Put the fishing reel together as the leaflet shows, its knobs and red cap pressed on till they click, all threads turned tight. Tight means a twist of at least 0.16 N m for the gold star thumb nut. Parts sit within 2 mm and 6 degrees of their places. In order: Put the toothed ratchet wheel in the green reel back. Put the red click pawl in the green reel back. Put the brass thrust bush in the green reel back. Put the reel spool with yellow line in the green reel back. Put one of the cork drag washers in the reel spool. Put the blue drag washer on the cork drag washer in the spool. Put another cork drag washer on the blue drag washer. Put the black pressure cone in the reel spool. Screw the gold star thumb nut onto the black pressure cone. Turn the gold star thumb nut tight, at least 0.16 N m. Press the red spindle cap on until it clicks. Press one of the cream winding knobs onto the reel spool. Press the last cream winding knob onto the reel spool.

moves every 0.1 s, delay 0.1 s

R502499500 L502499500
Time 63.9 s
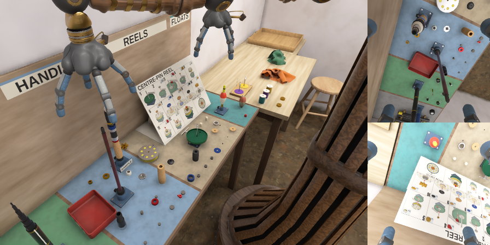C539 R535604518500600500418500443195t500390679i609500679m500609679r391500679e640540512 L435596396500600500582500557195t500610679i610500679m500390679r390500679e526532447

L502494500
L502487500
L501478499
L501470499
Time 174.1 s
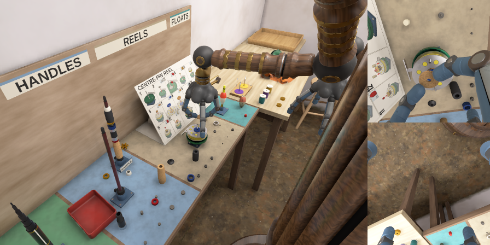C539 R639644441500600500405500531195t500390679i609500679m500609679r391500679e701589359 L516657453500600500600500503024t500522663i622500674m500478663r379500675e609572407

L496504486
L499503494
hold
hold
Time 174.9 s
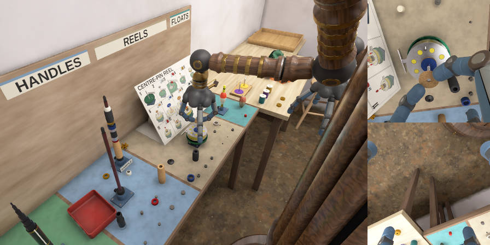C539 R639644441500600500405500531195t500390679i609500679m500609679r391500679e701589359 L514660448500600500600500503024t500522663i622500674m500478663r379500675e608574405

L500507499
L500505499
L500505499
L500508499
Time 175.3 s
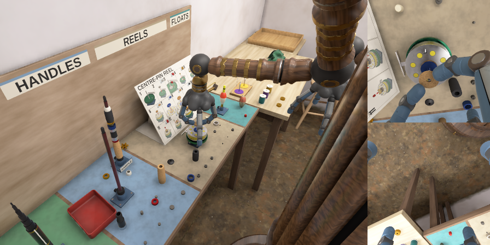C539 R639644441500600500405500531195t500390679i609500679m500609679r391500679e701589359 L514663448500600500600500503024t500522663i622500674m500478663r379500675e607575405

L500512499
L500513499
L500512499
L500509499
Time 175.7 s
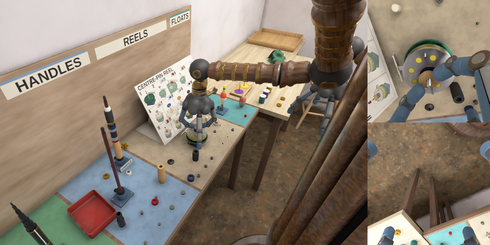C539 R639644441500600500405500531195t500390679i609500679m500609679r391500679e701589359 L514668448500600500600500503024t500522663i622500674m500478663r379500675e606576404

L500505499
hold
hold
hold
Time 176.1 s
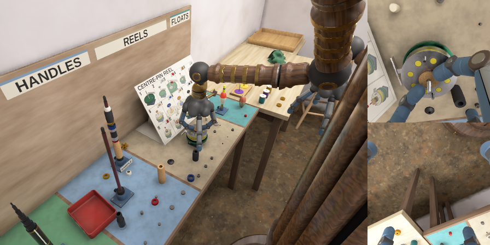C539 R639644441500600500405500531195t500390679i609500679m500609679r391500679e701589359 L514671448500600500600500503024t500522663i622500674m500478663r379500675e605576404

Lt500498499m500503499
Lt500501500m500501500
Lm500499500
Lt500502500m500498500
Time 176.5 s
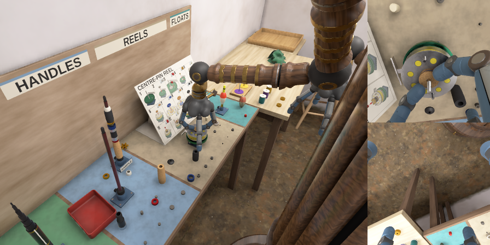C539 R639644441500600500405500531195t500390679i609500679m500609679r391500679e701589359 L514671448500600500600500503024t500522663i622500674m500478663r379500675e605576404

Lt500504500i506500497m500495500r494500497
Lt500507500i514500491m500492500r485500491
Lt500506500i515500490r484500490
Li513500491r486500490
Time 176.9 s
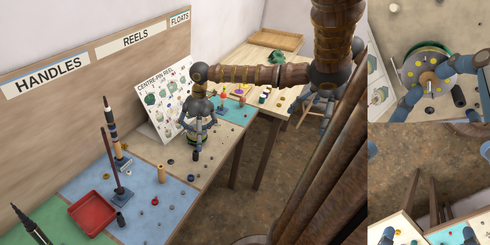C539 R639644441500600500405500531195t500390679i609500679m500609679r391500679e701589359 L514671448500600500600500503036t500528663i631500669m500473663r370500670e605576404

Li511500491r489500491
Li508500493r492500493
L500496499r494500495
L500490499
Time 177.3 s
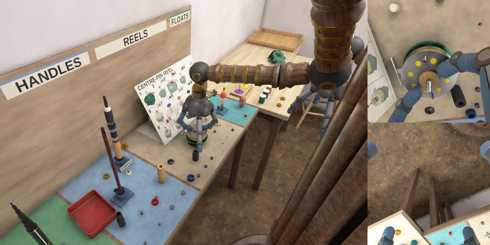C539 R639644441500600500405500531195t500390679i609500679m500609679r391500679e701589359 L514670448500600500600500503041t500530663i644500659m500470663r356500659e605576404

L499484497500502500500
L496478493500506500500
L489483486500514500500
L482497477500523500500
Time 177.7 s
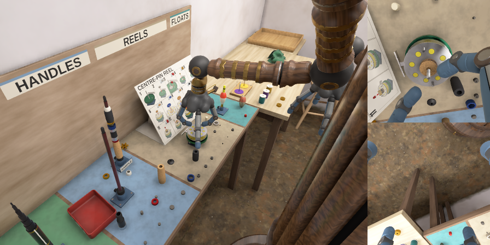C539 R639644441500600500405500531195t500390679i609500679m500609679r391500679e701589359 L513664447500600500600500499041t500530663i645500658m500470663r354500657e606576403

L477504470500529499500
L475501467500531499500
L473496466500531500500
L472491467500530500500
